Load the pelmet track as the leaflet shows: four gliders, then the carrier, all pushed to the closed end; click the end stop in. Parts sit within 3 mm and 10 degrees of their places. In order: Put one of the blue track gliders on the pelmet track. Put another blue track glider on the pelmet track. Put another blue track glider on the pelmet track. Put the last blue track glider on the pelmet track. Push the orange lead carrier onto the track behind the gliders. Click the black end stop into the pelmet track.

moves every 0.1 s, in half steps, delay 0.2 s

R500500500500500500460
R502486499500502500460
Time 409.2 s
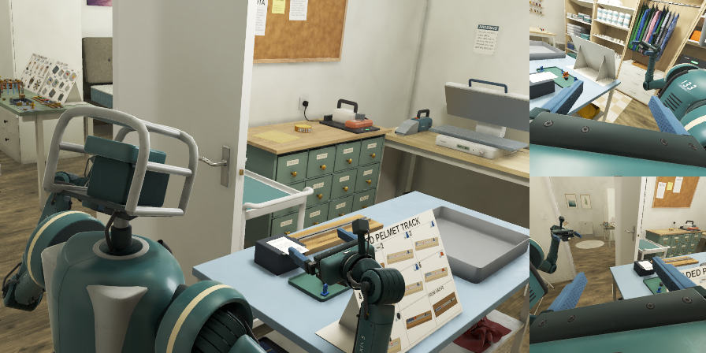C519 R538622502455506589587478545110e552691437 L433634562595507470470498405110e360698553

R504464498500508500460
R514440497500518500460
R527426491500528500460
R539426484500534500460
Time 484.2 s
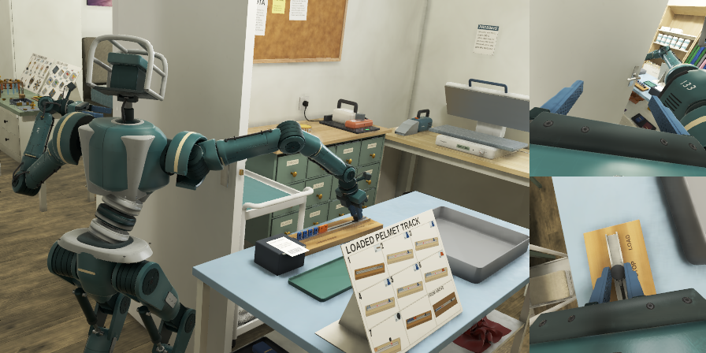C519 R603690713538586534566500425022e529606656 L362619744600507502502498400110e296683712

R499516498
R499522498
R500524500
R499526498
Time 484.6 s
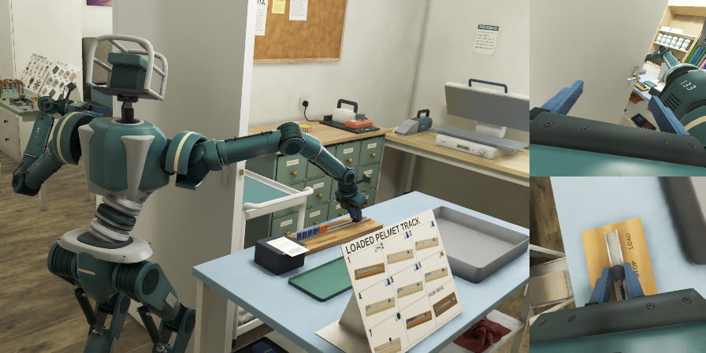C519 R603692713538586534566500425022e529607656 L362619744600507502502498400110e296683712

R501526497
hold
hold
R502510499
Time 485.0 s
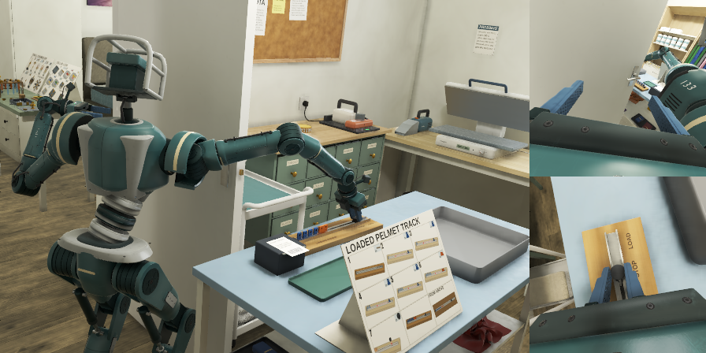C519 R603692713539585535566500425022e529608656 L361619744600507502502498400110e296683712

R502498499
R500494500
hold
hold
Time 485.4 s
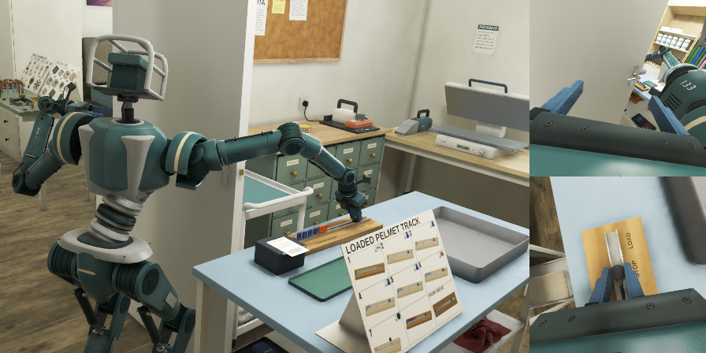C519 R603692713538586534566500425022e529607656 L362619744600507502502498400110e296683712

R500494500500500500518
hold
hold
hold
R500500500
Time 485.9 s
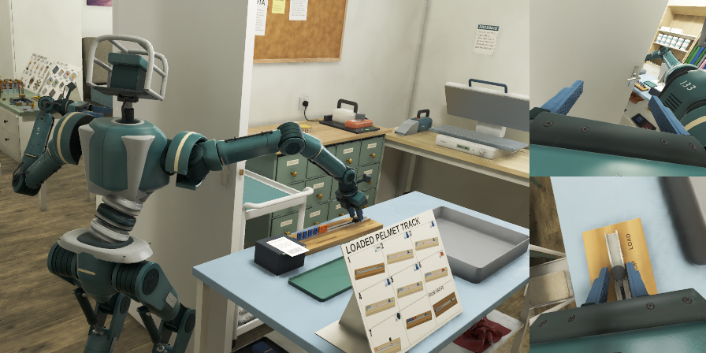C519 R603691713538586534566500425034e529607656 L362619744600507502502498400110e296683712

R500480500
R500458500
R495434498
R487422495
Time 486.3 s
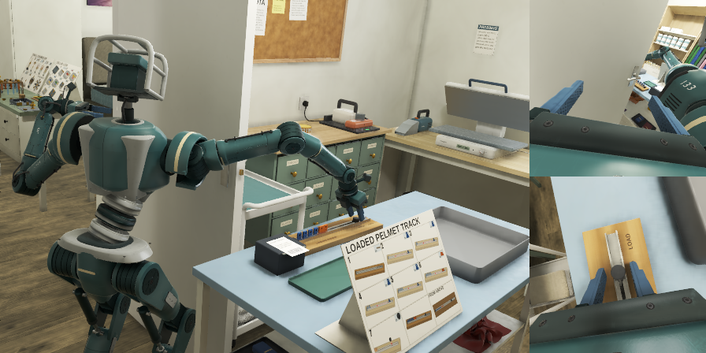C519 R603690713538586534566500425040e529606656 L362619744600507502502498400110e296683712

R472416490
R458424482
R445436477
R437450474
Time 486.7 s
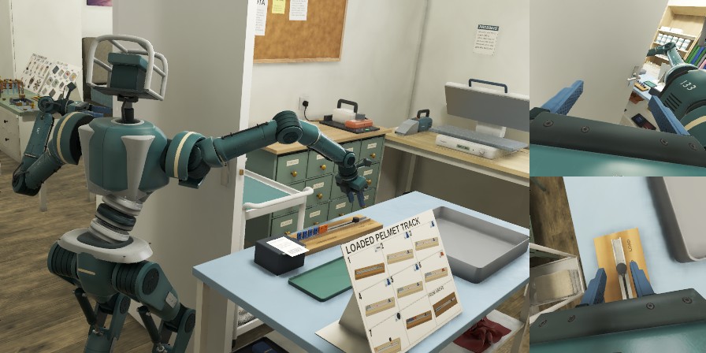C519 R600674712538586534566500425040e525595652 L362619744600507502502498400110e296683712

R443464476
R453478480
R473492487
hold
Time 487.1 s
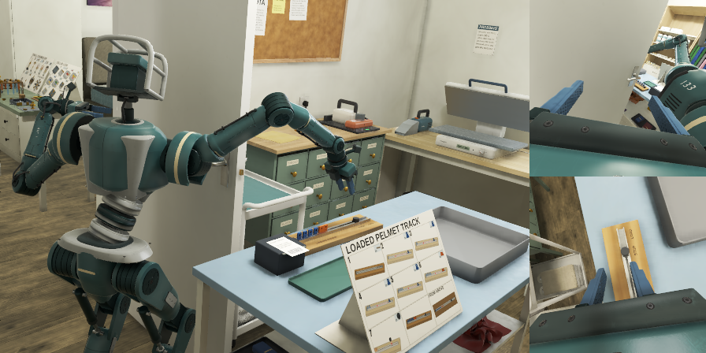C519 R588662707538586534566500425040e516581644 L362619744600507502502498400110e296683712

hold
hold
hold
hold
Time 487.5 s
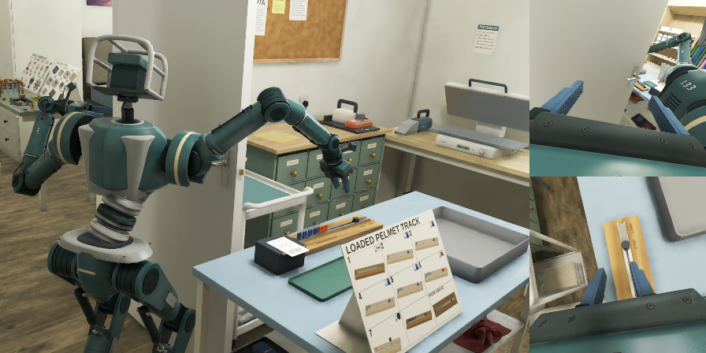C519 R585661705538586534566500425040e513579643 L362619744600507502502498400110e296683712

R499500503
hold
hold
hold
hold
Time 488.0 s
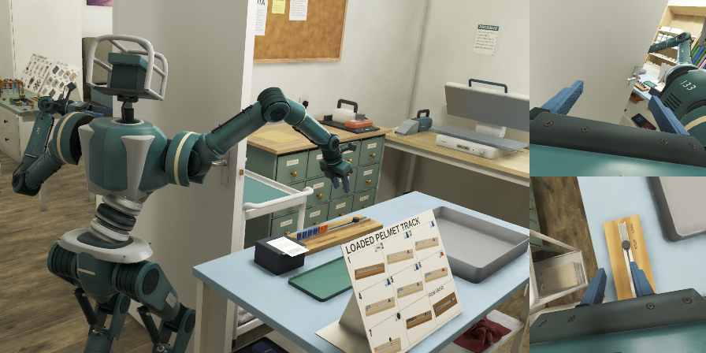C519 R584661705538586534566500425040e513579643 L362619744600507502502498400110e296683712

hold
hold
hold
hold
